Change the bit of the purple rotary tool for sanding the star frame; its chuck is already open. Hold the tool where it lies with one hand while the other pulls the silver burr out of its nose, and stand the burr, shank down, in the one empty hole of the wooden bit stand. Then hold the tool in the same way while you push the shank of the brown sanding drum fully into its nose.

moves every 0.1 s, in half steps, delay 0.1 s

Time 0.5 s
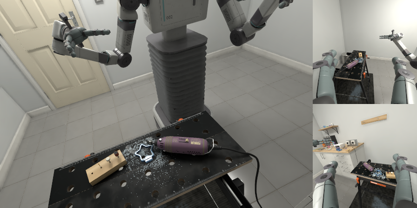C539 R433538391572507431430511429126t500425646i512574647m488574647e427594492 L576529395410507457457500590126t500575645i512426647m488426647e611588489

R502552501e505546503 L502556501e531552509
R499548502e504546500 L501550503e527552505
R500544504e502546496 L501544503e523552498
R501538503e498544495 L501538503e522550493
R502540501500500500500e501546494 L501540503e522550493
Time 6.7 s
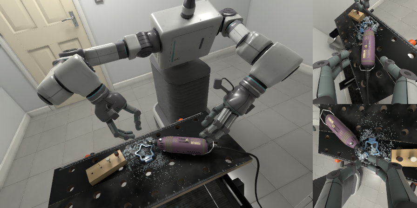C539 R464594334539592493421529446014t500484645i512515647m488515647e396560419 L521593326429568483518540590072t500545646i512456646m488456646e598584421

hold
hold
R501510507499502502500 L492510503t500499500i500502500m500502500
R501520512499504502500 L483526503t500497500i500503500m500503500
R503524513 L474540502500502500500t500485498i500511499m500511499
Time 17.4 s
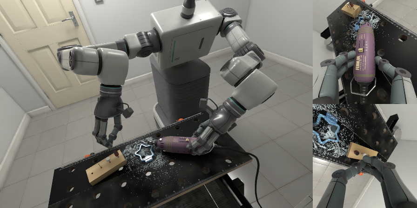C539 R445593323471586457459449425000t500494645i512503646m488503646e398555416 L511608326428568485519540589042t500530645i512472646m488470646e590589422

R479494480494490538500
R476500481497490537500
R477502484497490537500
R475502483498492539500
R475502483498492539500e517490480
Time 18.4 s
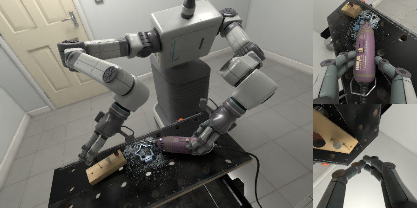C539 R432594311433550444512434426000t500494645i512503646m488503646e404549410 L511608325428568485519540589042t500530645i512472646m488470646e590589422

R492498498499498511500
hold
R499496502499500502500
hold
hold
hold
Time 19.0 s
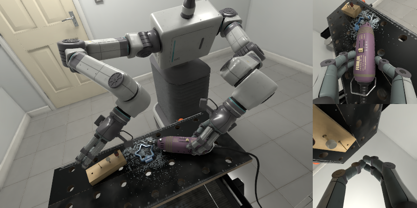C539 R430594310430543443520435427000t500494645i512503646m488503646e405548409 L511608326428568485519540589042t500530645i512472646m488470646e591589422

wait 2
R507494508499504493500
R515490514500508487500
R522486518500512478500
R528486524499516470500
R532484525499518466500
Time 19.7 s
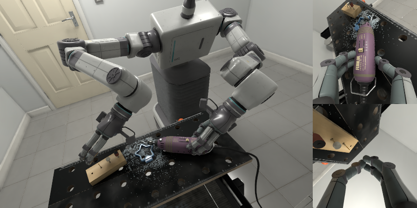C539 R434593313432552447507433426000t500494645i512503646m488503646e405548408 L511608325428568485519540589042t500530645i512472646m488470646e590589422

R530484524501518467500e507502490
R530484524501518467500e507502490
R529488526501518467500
R529486526499518466500
R531490527501520467500
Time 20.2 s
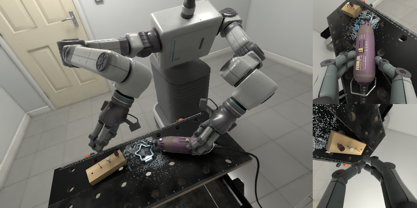C539 R442591319443571458475437426000t500494645i512503646m488503646e406547408 L511608325428568485519540589042t500530645i512472646m488470646e590589422

R531492527502522470500
R530496524502522470500
R530498524504522471500
R530502524504522471500
R530504524506524471500
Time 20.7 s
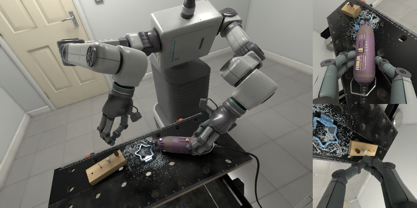C539 R450591325458586470446450432000t500494645i512503646m488503646e406547408 L511608326428568485519540589042t500530645i512472646m488470646e590589422

R529508526508524471500
R529512526509524473500
R529516526509526473500
R530516524511528474500
R530516524511526474500
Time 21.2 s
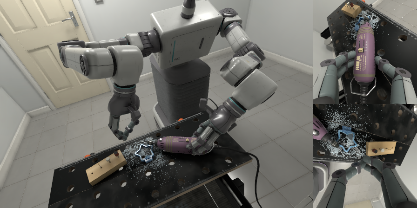C539 R457595332475596485422471445000t500494645i512503646m488503646e406548408 L511608326428568485519540589042t500530645i512472646m488470646e590589422

R530516524510526476500
R527516525508526475500e497520496
R525514522507522477500
R521514520507518481500
R517506515506514485500
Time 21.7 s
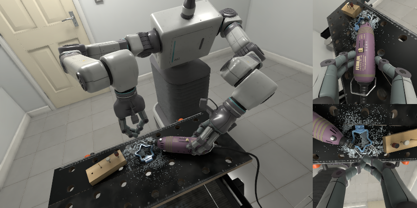C539 R465600338494600497408493462000t500494645i512503646m488503646e404552408 L511608326428568485519540590042t500530645i512472646m488470646e591589422

R512504513505510489500
R507500508503506495500
hold
R501496503
hold
Rt500501500
Rt500492503i500508503m500509503
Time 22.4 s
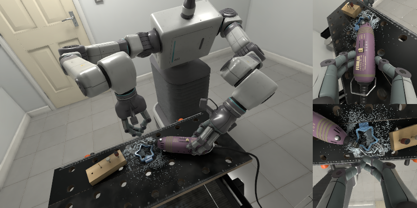C539 R467602339500600500405500468000t500494645i512503646m488503646e403554409 L511608326428568485519540589042t500530645i512472646m488470646e591589422

Rt500472508i500526507m500525507
Rt500452507i500554505m500552505
Rt500447500i500558499m500557499
Ri500539496m500539496
Rt500476493i500524494m500524494
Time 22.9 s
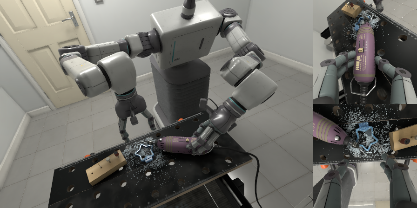C539 R467602339500600500405500468096t500443652i512557652m488555652e403554409 L511608326428568485519540589042t500530645i512472646m488470646e591589422

Rt500486495i500513496m500514496
Rt500490496i500508497m500509497
Rt500499498i500501498m500501498
R501498503t500508499i500493499m500493499
R501500503t500512500i500489500m500489500
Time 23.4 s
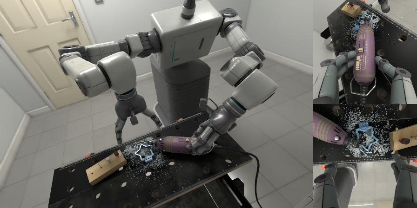C539 R467602339500600500405500468126t500426646i512572647m488571647e403554409 L511608326428568485519540589042t500530645i512472646m488470646e591589422

R501500503t500513500i500488500m500489500
R501500503t500509500i500489500m500489500
R501500503t500506500i500489500m500490500
R501500503t500505500i500489500m500489500
R501500503t500505500i500489500m500489500
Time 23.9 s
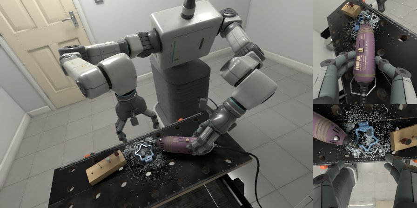C539 R467603339500600500405500468095t500442646i512554647m488554647e403554409 L511608326428568485519540589042t500530645i512472646m488470646e591589422

R501500503t500507500i500489496m500489497
R501500503500498500500t500508500i500488491m500489492
R501500503t500509500i500487486m500488486
R501500503t500509496i500489487m500489486
R501500503t500509493i500490492m500490491
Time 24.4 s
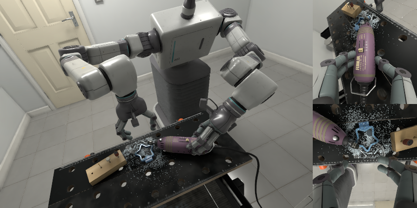C539 R467604339500600500406500467064t500453646i512534636m488535637e403554409 L511608326428568485519540589042t500530645i512472646m488470646e591589422

R501500503t500508490i500490497m500490497
R501500503t500511487i500489499m500489499
R501500503t500510490i500495500m500495500
R501500503t500508494i500495500m500495500
R501500503t500506498i500497500m500496500
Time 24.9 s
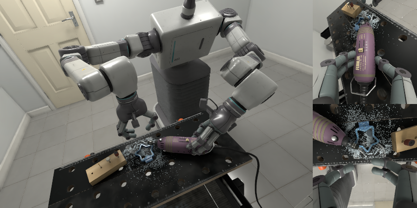C539 R467605339500600500406500467035t500469630i512521631m488522631e403554409 L511608326428568485519540589042t500530645i512472646m488470646e591589422

R501500503t500505500i500497500
R501500503t500506500
R501500503t500507500
R501500503
R501500503t500500499i500499500m500499500
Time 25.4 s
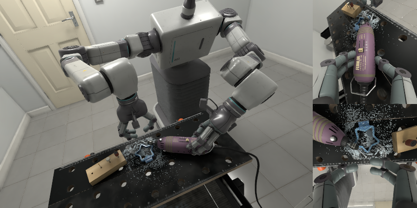C539 R467606339500600500406500467023t500478629i512518631m488518631e403555409 L511608326428568485519540589042t500530645i512472646m488470646e591589422

R501500503t500501499i500497499m500498499
R501500503t500499500i500499500m500499500
R501500503t500502500i500499500m500499500
R501500503t500502501i500501501m500501501
R501500503i500501500m500501500
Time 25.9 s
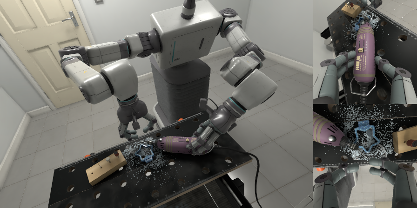C539 R467607339500600500406500467020t500479629i512517630m488517630e403555409 L511608326428568485519540589042t500530645i512472646m488470646e591589422

R501500503i500501500
R501502503
R501504503
R500506504
R500506504
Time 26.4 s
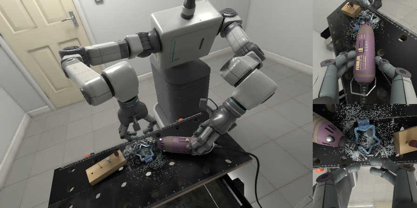C539 R467608339500600500406500467020t500481630i512518631m488518630e403555409 L511608326428568485519540589042t500530645i512472646m488470646e591589422

R501506503
R501506503
R501506503
R501504503
R501502503
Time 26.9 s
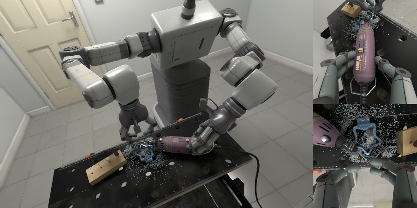C539 R467611339500600500406500467020t500481630i512518631m488518630e403556409 L511608326428568485519540589042t500530645i512472646m488470646e591589422

R501500503
R501500503
hold
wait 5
R501498503
R501502503
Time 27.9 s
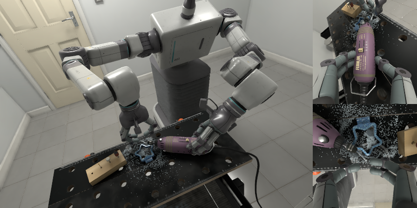C539 R467612339500600500406500467020t500481630i512518631m488518630e403556409 L511608326428568485519540589042t500530645i512472646m488470646e591589422

R501506503
R501508503
R501506503
R501506503
R501506503
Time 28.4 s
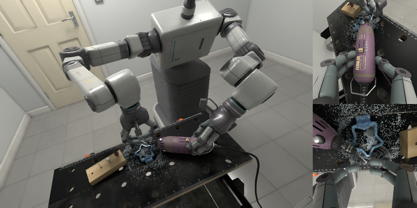C539 R467614339500600500406500467020t500481630i512518631m488518630e403556409 L511608326428568485519540589042t500530645i512472646m488470646e591589422

R501504503
R501502503
R501500503
R501500503
R501500503
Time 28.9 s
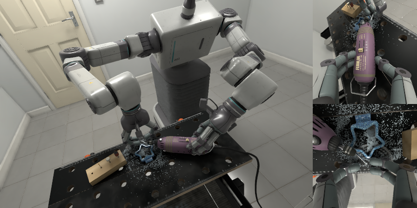C539 R467616339500600500406500467020t500481630i512518631m488518630e403557409 L511608326428568485519540589042t500530645i512472646m488470646e591589422

R501500503
R501500503
R501500503
R501500503
R501500503
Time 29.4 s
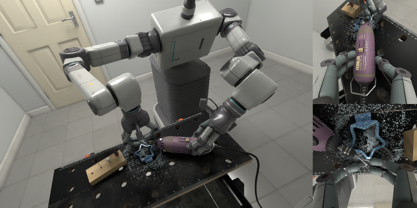C539 R467617339500600500406500467020t500481630i512518631m488518630e403557409 L511608326428568485519540589042t500530645i512472646m488470646e591589422

R501500503
R501496503
hold
hold
hold
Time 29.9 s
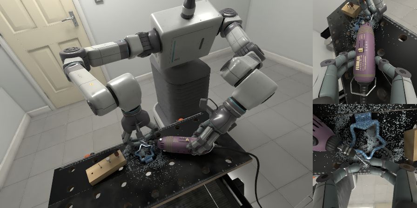C539 R467617339500600500406500467020t500481629i512518630m488518630e403557409 L511608326428568485519540589042t500530645i512472646m488470646e591589422

hold
hold
hold
hold
hold
Rt500502500i500498500m500498500
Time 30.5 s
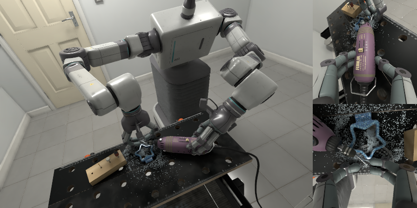C539 R467617339500600500406500467020t500481629i512518630m488518630e403557409 L511608326428568485519540589042t500530645i512472646m488470646e591589422

Rt500505500i500495500m500495500
hold
Rt500504500i500495500m500495500
Rt500503500i500495500m500495500
Rt500503500i500495500m500495500
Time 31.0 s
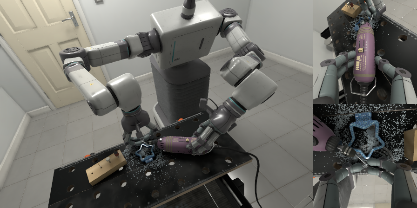C539 R467617339500600500406500467009t500486629i512512630m488513630e403557409 L511608326428568485519540589042t500530645i512472646m488470646e591589422

Rt500503500i500495500m500495500
R501498503t500504500i500495500m500495500
Rt500504500i500495500m500495500
R501500503t500504500i500495500m500495500
Rt500504500i500495500m500495500
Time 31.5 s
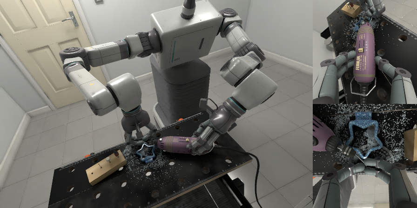C539 R467617339500600500406500467000t500491629i512505630m488505630e403557409 L511608326428568485519540589042t500530645i512472646m488470646e591589422

Rt500504500i500496500m500496500 Li500517495m500517496
Rt500500499i500499500m500499500
R501500503500498500500t500503498i500497498m500498498
Rm500497498
R501498503
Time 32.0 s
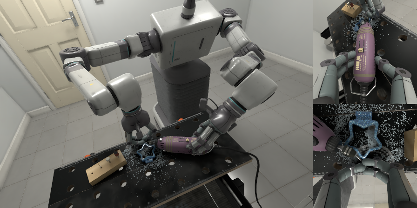C539 R467617339500600500406500466000t500493629i512503630m488502630e403557409 L511608326428568485519540589042t500530645i512472646m488470646e591589422

Rm500498499
hold
hold
hold
hold
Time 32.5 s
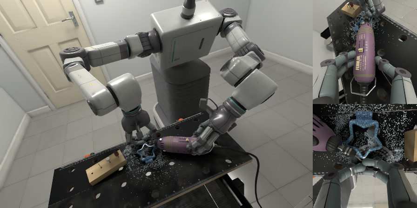C539 R467617339500600500406500466000t500493629i512503630m488502630e403557409 L511608326428568485519540589042t500530645i512472646m488470646e591589422

hold
hold
R501500503
hold
R501498503
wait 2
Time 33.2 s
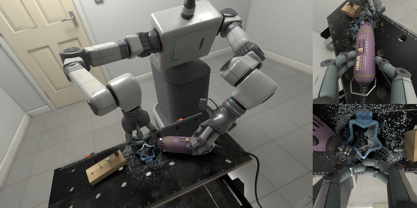C539 R467617339500600500406500466000t500493629i512503630m488502630e403557409 L511608326428568485519540589042t500530645i512472646m488470646e591589422

hold
hold
hold
R501496503
R500494504
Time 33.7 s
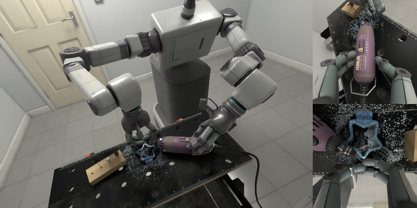C539 R467617339500600500406500466000t500493629i512503630m488502630e403557409 L511608326428568485519540589042t500530645i512472646m488470646e591589422

R500490504
R500486504
R500484504
R500484504
R496486500500494500500
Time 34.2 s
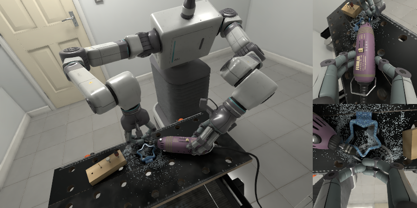C539 R467615340500600500406500466000t500493629i512503630m488502630e402557409 L511608326428568485519540589042t500530645i512472646m488470646e591589422

R492486494498486499500
R489488490498480499500
R489488490498480499500
R489490490500480500500
R491490491501478498500
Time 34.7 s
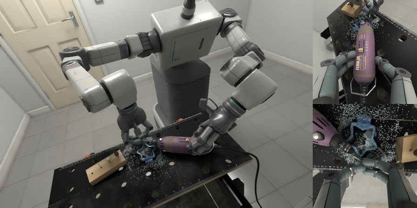C539 R465613338501600499411500455000t500493629i512503630m488502630e402556410 L511608326428568485519540589042t500530645i512472646m488470646e591589422

R493492492501480498500
R494494495498486499500
hold
hold
hold
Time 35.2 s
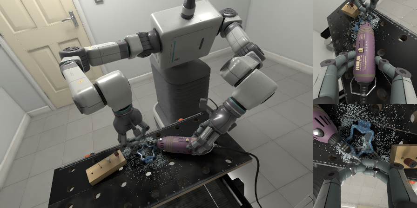C539 R463612335502600499418501443000t500493629i512503630m488502630e402556410 L511608326428568485519540589042t500530645i512472646m488470646e591589422

hold
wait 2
R504494502501506503500
R506494501500512504500
R508494502500514504500
R505494503500512504500
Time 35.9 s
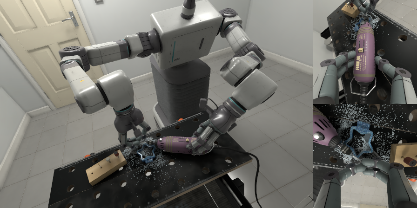C539 R463612335500600499415499448000t500493629i512503630m488502630e403555409 L511608326428568485519540589042t500530645i512472646m488470646e591589422

R504494502501508503500
hold
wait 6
R503494504
hold
R505496503
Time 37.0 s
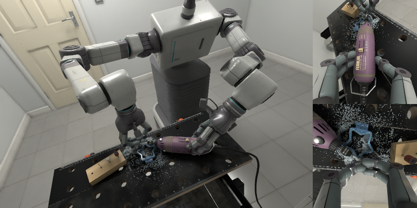C539 R464611335498600500412498452000t500493629i512503630m488502630e404554408 L511608326428568485519540589042t500530645i512472646m488470646e591589422

hold
R504496502
R504496502
hold
R504496502
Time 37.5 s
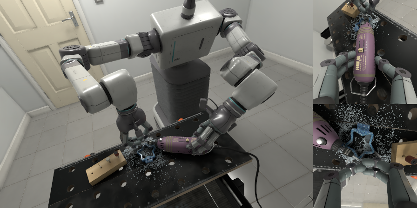C539 R465611335498600500412498452000t500493629i512503630m488502630e404554407 L511608326428568485519540589042t500530645i512472646m488470646e591589422

R504496502
R505496503
R505496503
R506496501
R509496500
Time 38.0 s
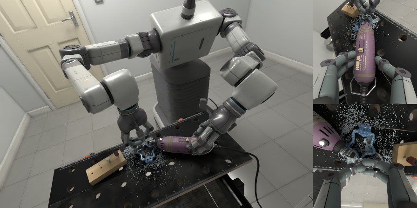C539 R466611335498600500412498452000t500493629i512503630m488502630e405554407 L511608326428568485519540589042t500530645i512472646m488470646e591589422

R509496500
R506496501t500502499i500499499m500500499
R504496502
hold
hold
hold
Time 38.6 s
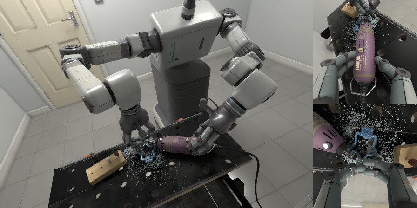C539 R467611334498600500412498452000t500494629i512503630m488503630e406553406 L511608326428568485519540589042t500530645i512472646m488470646e591589422

R503496504
R504496502
R506496501
R506496501
R505496503
R505496503
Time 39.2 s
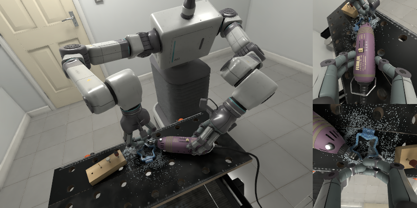C539 R468611334498600500412498452000t500494629i512503630m488503630e406553406 L511608326428568485519540589042t500530645i512472646m488470646e591589422

hold
R504496502
Rt500502499i500497499m500497500
Ri500498499m500499500
hold
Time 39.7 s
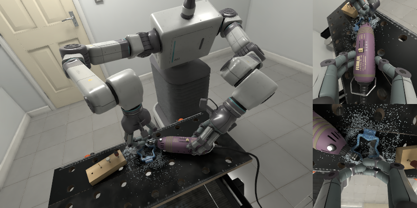C539 R469611334498600500412498452000t500494629i512503630m488503630e407553405 L511608326428568485519540589042t500530645i512472646m488470646e591589422

hold
Rt500500499i500500499m500501499
Rt500495500i500506500m500506500
Rt500490501i500512500m500512500
Rt500488502i500513501m500513501
Rt500492500i500510500
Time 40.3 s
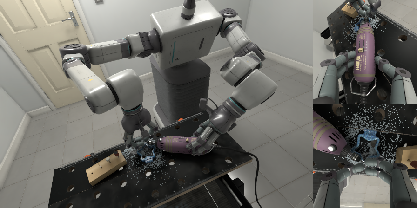C539 R469611334498600500412498452006t500487630i512510630m488510630e407553405 L511608326428568485519540589042t500530645i512472646m488470646e591589422

Ri500505500m500505500
hold
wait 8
R498494504
R495488504
R495482504
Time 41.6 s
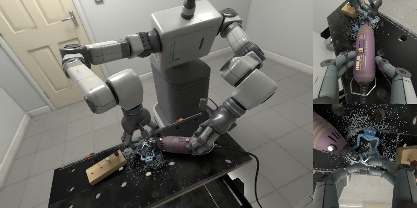C539 R469611334498600500412498452019t500482629i512517630m488517630e407553405 L511608326428568485519540589042t500530645i512472646m488470646e591589422

R494474504
R491466504
R486458506e500500500
R483452507
R480454508
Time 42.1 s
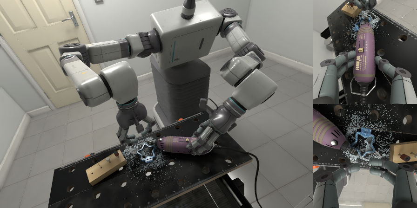C539 R466605335498600500412498452019t500482629i512517630m488517630e405552407 L511608326428568485519540589042t500530645i512472646m488470646e591589422

R486454506
R490466506
hold
hold
hold
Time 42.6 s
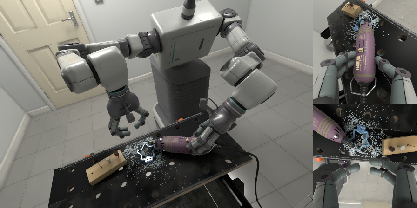C539 R463596336498600500412498452019t500482629i512517630m488517630e404551408 L511608326428568485519540589042t500530645i512472646m488470646e591589422

hold
Rt500498503i500502503m500502503
Rt500488511i500514511m500514511
Rt500466518i500534517m500534517
Rt500455514i500544514m500544514
Rt500460506i500539506m500538506
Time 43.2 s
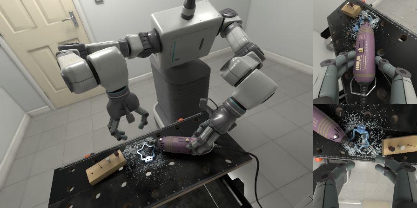C539 R463596336498600500412498452062t500460645i512539646m488539646e404551408 L511608326428568485519540589042t500530645i512472646m488470646e591589422

Rt500475499
Rt500487497i500513497m500513497
Rm500507498
Ri500504499
Rt500505500i500495500m500495500
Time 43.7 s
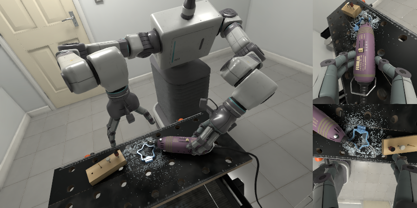C539 R463596336498600500412498452126t500426646i512573647m488572647e404551408 L511608326428568485519540589042t500530645i512472646m488470646e591589422

Rt500511500i500488500m500488500
Rt500513500m500489500
Rt500510499i500490499m500490499
Rt500507500i500489500m500489500
Rt500505500i500488500m500489500
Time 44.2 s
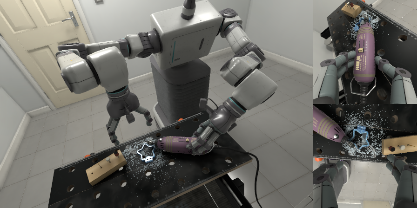C539 R463596336498600500412498452102t500440645i512559647m488558647e404551408 L511608326428568485519540589042t500530645i512472646m488470646e591589422

Rt500505500i500488500m500488500
Rt500506500i500488500m500489500
Rt500507500i500488500m500489500
Rt500508500i500488500m500488500
Rt500509500i500488500m500488500
